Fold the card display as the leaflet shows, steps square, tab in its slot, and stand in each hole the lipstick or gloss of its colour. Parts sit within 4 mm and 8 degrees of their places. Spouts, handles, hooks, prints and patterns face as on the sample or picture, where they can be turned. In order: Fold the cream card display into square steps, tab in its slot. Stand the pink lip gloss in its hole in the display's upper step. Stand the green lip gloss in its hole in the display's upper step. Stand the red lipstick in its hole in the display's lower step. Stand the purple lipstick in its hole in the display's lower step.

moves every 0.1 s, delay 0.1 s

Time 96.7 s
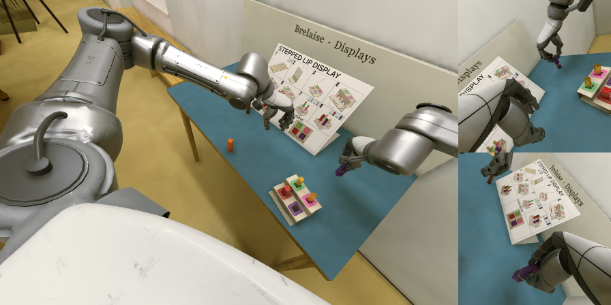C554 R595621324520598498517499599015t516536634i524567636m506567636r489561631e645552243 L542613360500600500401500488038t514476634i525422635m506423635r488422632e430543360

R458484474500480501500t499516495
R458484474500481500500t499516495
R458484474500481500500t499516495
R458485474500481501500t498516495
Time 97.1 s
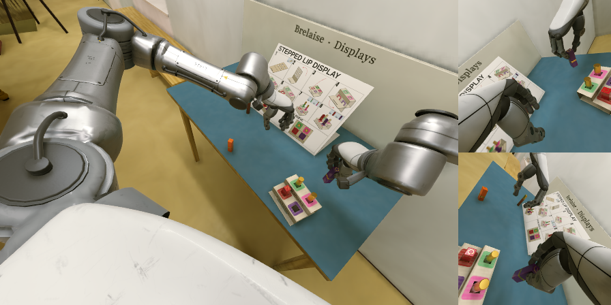C554 R579615314520598504492498600015t516536634i524567636m506567636r489561631e645550243 L542613360500600500401500488038t514476634i525422635m506423635r488422632e430543360

R458487474500481501500t498516495
R460496474500481501500t498516495
R465511473499483501500t498516495
R475528476499487500500t498516495
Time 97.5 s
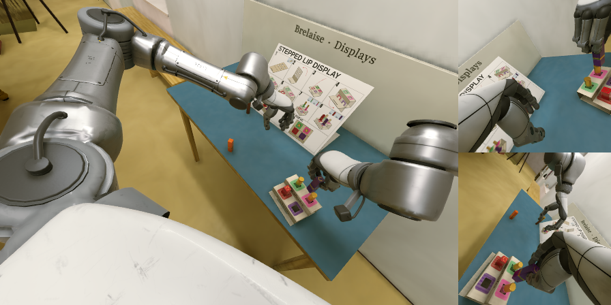C554 R562612304518598510465497594015t516536634i524567636m506567636r489561631e644548247 L542613360500600500401500488038t514476634i525422635m506423635r488422632e430543360

R489543483500493500500t498516495
R498544489t498516495
R501535494t498516495
R500521498t497516495
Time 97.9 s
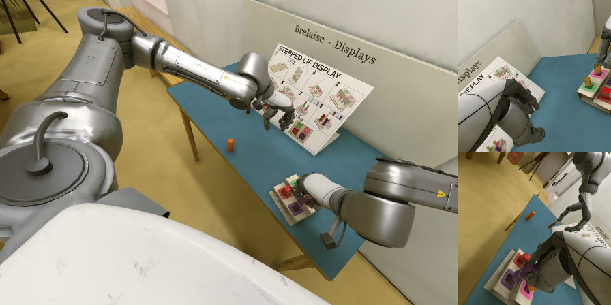C554 R558629298517598511457497590015t516536634i524567636m506567636r489561631e643561247 L542613360500600500401500488038t514476634i525422635m506423635r488422632e430543360

R499508499t497516495
Rt497516495
Rt497516495
Rt497516495
R500500499500499500500t497516495
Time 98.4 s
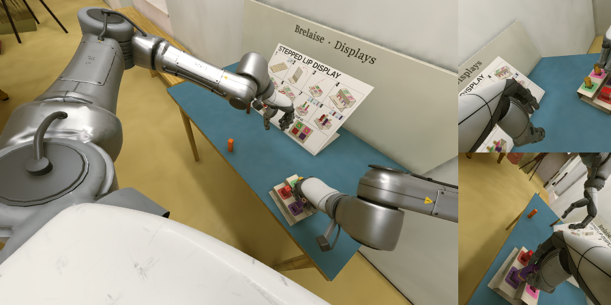C554 R558633298517598511457497590015t516536634i524567636m506567636r489561631e643565246 L542613360500600500401500488038t514476634i525422635m506423635r488422632e430543360

R499501499501499500500t497516495i500490496
R499502499t497516495
R499504499t497516495i499490497
R500505499t497516495
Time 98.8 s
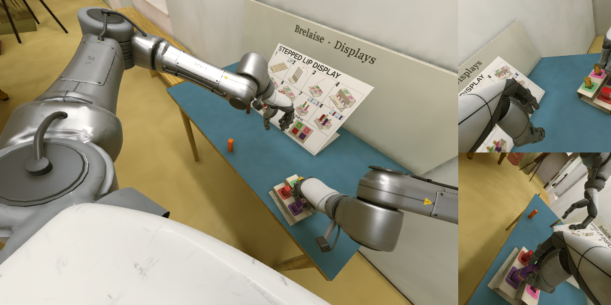C554 R558634298517598512456497590015t516535634i526566635m506567636r489561631e643566245 L542613360500600500401500488038t514476634i525422635m506423635r488422632e430543360

R500506499t497516495
R500504499t496516495
Rt496516495
Rt496516495
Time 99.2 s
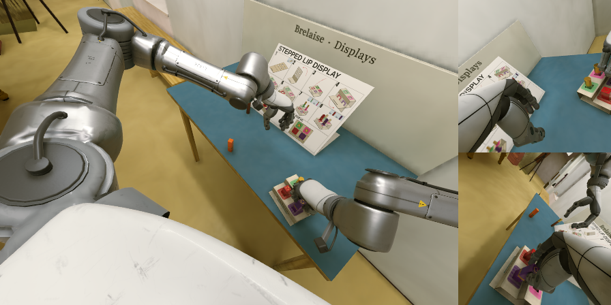C554 R558636298517598512456497590015t516535634i525566636m506567636r489561631e643568245 L542613360500600500401500488038t514476634i525422635m506423635r488422632e430543360

Rt496516495m500494497
Rt496516495
R499505499t496516495
R499515499t496516495
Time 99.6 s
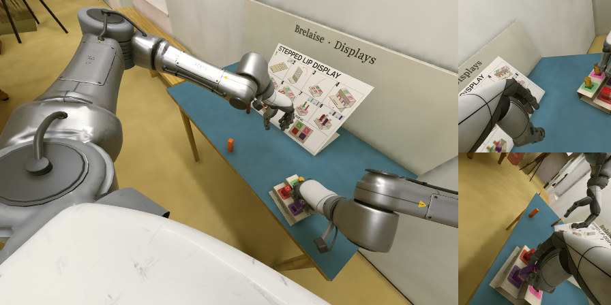C554 R558637298517598512456497590015t516535634i525566635m506567635r489561631e643568245 L542613360500600500401500488038t514476634i525422635m506423635r488422632e430543360

R500518499t496516495
R500513499t496516495
R500506499t496516495m500494498
R499501499t496516495
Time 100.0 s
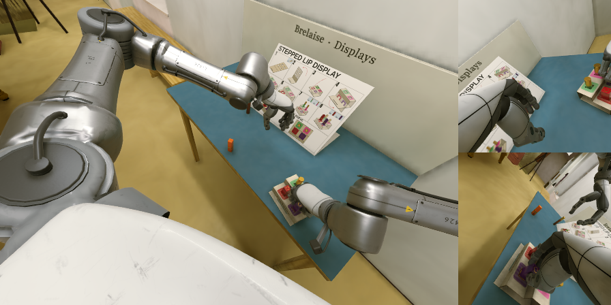C554 R558643298517598512456497590015t516535634i525566635m506567635r489561631e642572244 L542613360500600500401500488038t514476634i525422635m506423635r488422632e430543360

Rt496516495
Rt496516495
Rt496516495
R500500499t498508498i499495499m500497499
Rt500499500i500499500m500499500
R500501499i500501500m500501500r500501500
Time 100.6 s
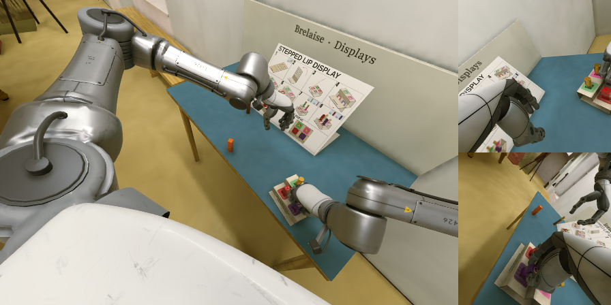C554 R558643298517598512456497590015t516535634i525566636m507567636r489561631e642573244 L542613360500600500401500488038t514476634i525422635m506423635r488422632e430543360

hold
R499501499t500500499i500501500m500502500r500502500
Rt500499500i500501500r500502500
Rt499495500i500505500m500505500r500505500
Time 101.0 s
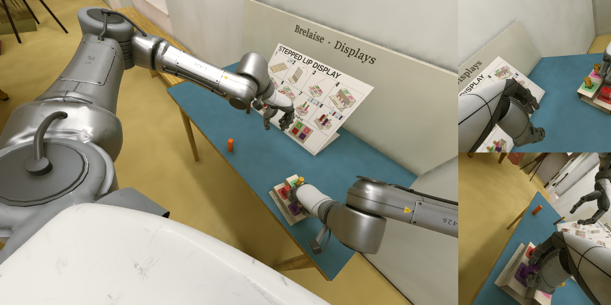C554 R558644298517598512456497590019t516533634i525568636m507569636r489562631e642573244 L542613360500600500401500488038t514476634i525422635m506423635r488422632e430543360

Rt499492500i500509499m500507499r500511500
R500494499t499492500i500509500m500508500r500511500
R500485499i500505500m500505500r500510500
R500473499r500506500
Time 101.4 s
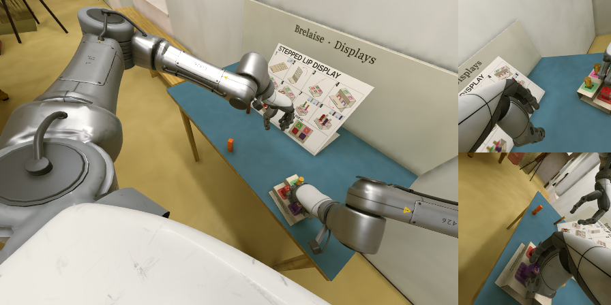C554 R558643298517598512456497590034t515526634i525576635m507576635r489573631e642573244 L542613360500600500401500488038t514476634i525422635m506423635r488422632e430543360

R501461500
R508456501
R519460503
R529468505
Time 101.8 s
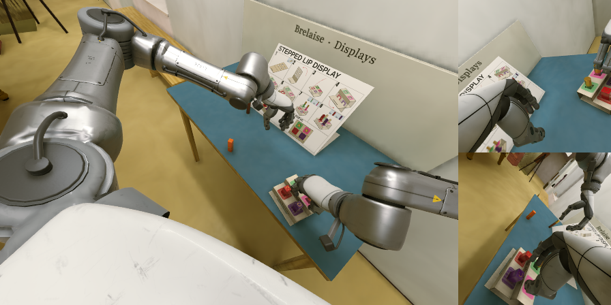C554 R559628298517598512456496590038t514524634i525578636m507578635r489578631e644561244 L542613360500600500401500488038t514476634i525422635m506423635r488422632e430543360

R537476506
R541482507
R542484508
R542484508
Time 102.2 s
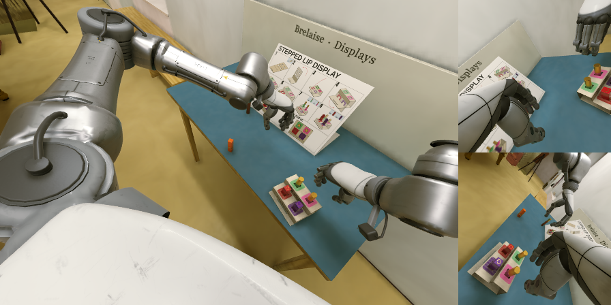C554 R574617301517598512456497590038t514524634i525578636m507578635r489578631e649544230 L542613360500600500401500488038t514476634i525422635m506423635r488422632e430543360

R542484508
R532488506
R516494503
R503498500
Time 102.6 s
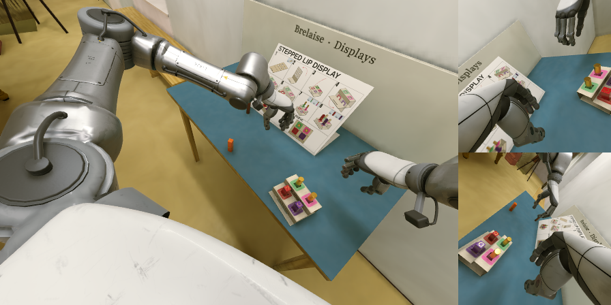C554 R592611305517598512456496590038t514524634i525578636m507578635r489578631e650534216 L542613360500600500401500488038t514476634i525422635m506423635r488422632e430543360

hold
hold
hold
hold
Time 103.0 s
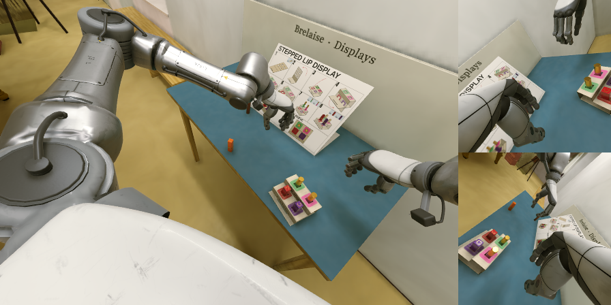C554 R592611305517598512456496590038t514524634i525578636m507578635r489578631e650534216 L542613360500600500401500488038t514476634i525422635m506423635r488422632e430543360

R498501499
hold
hold
hold
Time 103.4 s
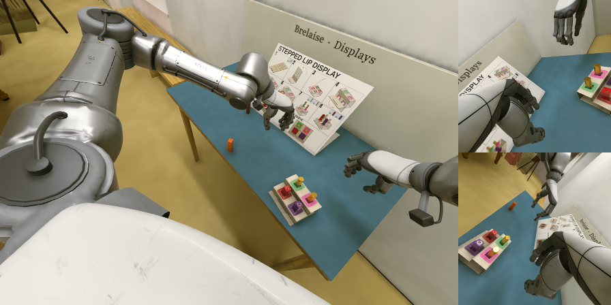C554 R592611305517598512456497590038t514524634i525578636m507578635r489578631e650535216 L542613360500600500401500488038t514476634i525422635m506423635r488422632e430543360

hold
hold
hold
hold
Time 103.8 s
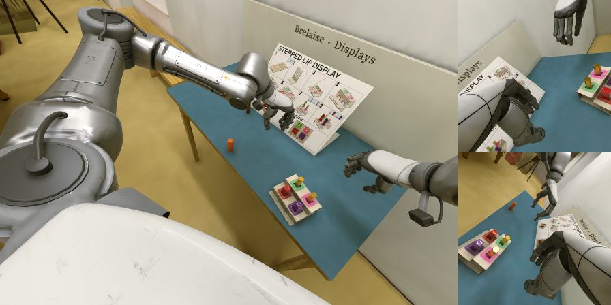C554 R592611305517598512456497590038t514524634i525578636m507578635r489578631e650535216 L542613360500600500401500488038t514476634i525422635m506423635r488422632e430543360

hold
hold
hold
hold
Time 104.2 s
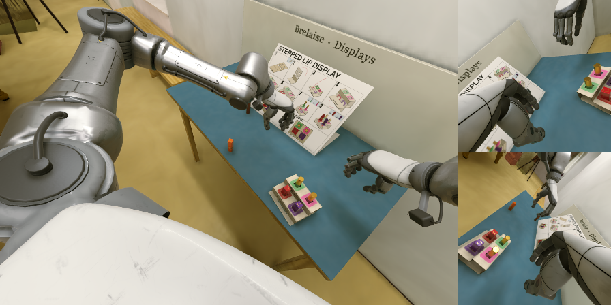C554 R592611305517598512456497590038t514524634i525578636m507578635r489578631e650535216 L542613360500600500401500488038t514476634i525422635m506423635r488422632e430543360

done
